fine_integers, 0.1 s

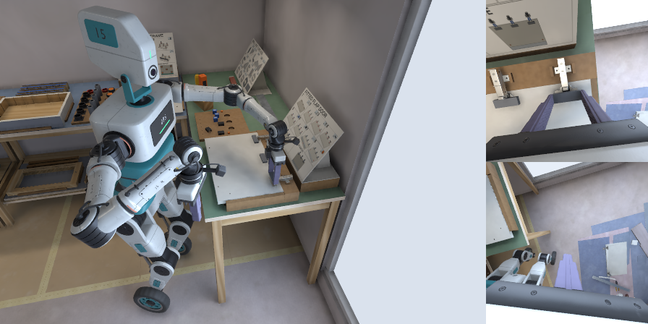R 378 -340 279, 0 0 -100, 0 -100 0, 0. L 580 122 75, 0 0 -100, 39 -92 0, 67. Base. Camera 636 -933 1028, -14 76 -64, 98 19 1
37843,-33988,27931,31387,3,35,0,58007,12174,7517,-30735,-6300,-18,6721,0,0,0

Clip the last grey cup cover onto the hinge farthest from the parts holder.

37852,-33983,27927,31387,2,32,0,58003,12217,7266,-30737,-6286,-4,5721,-12,1,1
